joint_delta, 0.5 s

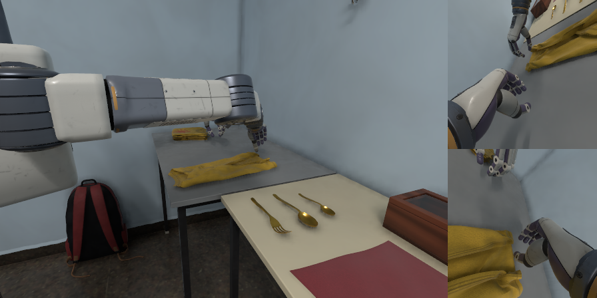R joints 89 13 -109 49 91 -23 -1, 803 -47 851, 32 0 -95, 73 64 25, 29, tips 15 25 124, 21 69 126, 4 69 125, -13 69 121, -28 71 109. L joints 80 10 -32 10 82 -73 -86, 778 182 868, 19 -16 -97, -31 93 -21, 29, tips 15 -25 124, 21 -69 126, 4 -69 125, -13 -69 121, -27 -71 109. Torso joints 601. Camera 42 -628 1142, 66 68 -31, 72 -70 0

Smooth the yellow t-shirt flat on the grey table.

R517577512583499490497500t500500500i500500500m500500500r500500500l500500500 L500500500501500500501499t500500500i500500500m500499500l500500500
